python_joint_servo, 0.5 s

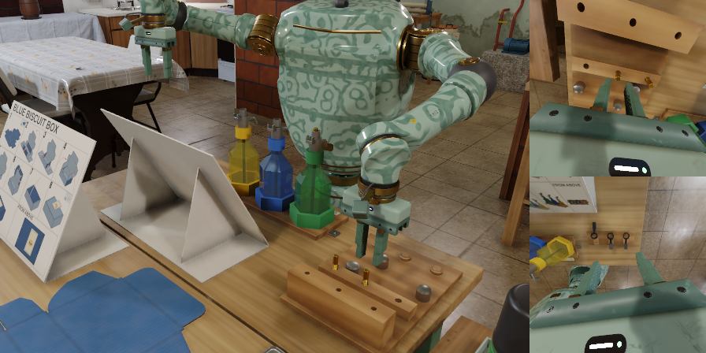R joints 145 81 -112 115 155 -134 85, 393 -408 306, 1 0 -100, 0 -100 0, 62. L joints 101 35 -108 58 127 -90 36, 631 317 100, 0 -1 -100, -21 -98 1, 25. Torso joints 263. Base. Camera 1355 536 590, -77 -48 -42, -53 85 1
right.servo_j([2.524, 1.406, -1.960, 2.011, 2.700, -2.335, 1.479])
right.gripper.move(0.062)
left.servo_j([1.767, 0.606, -1.878, 1.013, 2.208, -1.564, 0.635])
left.gripper.move(0.025)
torso.move(0.263)
base.move(0.000, 0.000, 0.000)

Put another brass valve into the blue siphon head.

left.servo_j([1.755, 0.607, -1.877, 1.016, 2.190, -1.543, 0.631])
